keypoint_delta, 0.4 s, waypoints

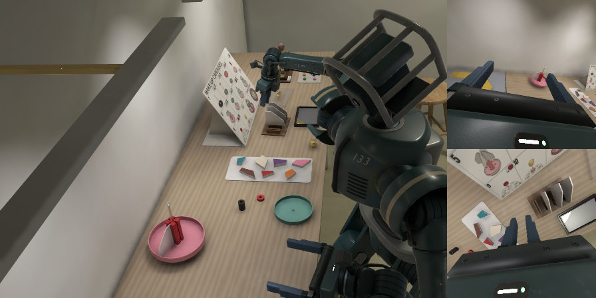R 49 979 1642, -20 97 13, 57 0 82, 18. L 31 777 643, -90 7 43, 43 0 90, 110. Base. Camera 1171, -7 59 81, 99 12 0

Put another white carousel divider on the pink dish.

R548560582492498484471497494 L500500500 B500500500
